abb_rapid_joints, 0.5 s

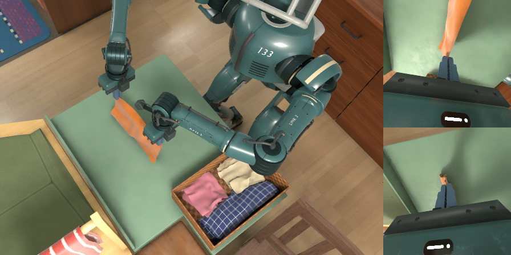R joints 108 39 -105 94 -83 81 139, 519 -185 110, 15 0 -99, -99 -9 -15, 2. L joints 101 19 -95 88 93 -86 -15, 501 36 108, 14 -1 -99, -99 -10 -14, 2. Torso joints 246. Base. Camera 734 437 1212, -28 -31 -91, -79 61 4
T_ROB_R: MoveAbsJ [108.0,39.4,-105.1,94.4,-83.3,80.6,138.6], vmax, fine, tool0;
T_ROB_R: g_MoveTo 1.8;
T_ROB_L: MoveAbsJ [101.0,18.8,-95.1,88.3,93.0,-85.6,-15.1], vmax, fine, tool0;
T_ROB_L: g_MoveTo 1.9;
Set_torso [245.9];
Set_base [0.0,0.0,0.0];

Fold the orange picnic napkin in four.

T_ROB_R: MoveAbsJ [108.3,46.6,-107.3,112.3,-95.5,74.3,150.6], vmax, fine, tool0;
T_ROB_R: g_MoveTo 0.0;
T_ROB_L: MoveAbsJ [101.0,22.7,-97.8,105.2,82.5,-81.4,-1.0], vmax, fine, tool0;
T_ROB_L: g_MoveTo 0.0;
